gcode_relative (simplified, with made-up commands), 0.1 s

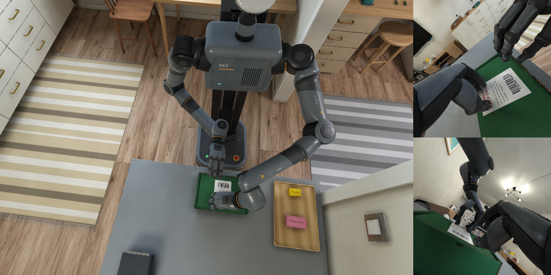R 471 -59 120, 82 -5 -58, 57 -9 82, 29, tips 17 24 124, 26 70 125, 6 70 125, -15 70 121. L 582 -37 99, 0 2 -100, -3 100 2, 34, tips 16 -23 123, 26 -73 125, 6 -73 125, -15 -71 121. Base. Camera 724 -106 1073, -41 -1 -91, -6 100 1

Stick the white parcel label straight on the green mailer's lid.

T1 G91 G1 X-0.6 Y-15.3 Z6.1 A0.0 B0.0 C0.0 S29.8
T2 G91 G1 X0.0 Y0.0 Z-2.1 A0.0 B0.0 C0.0 S32.2
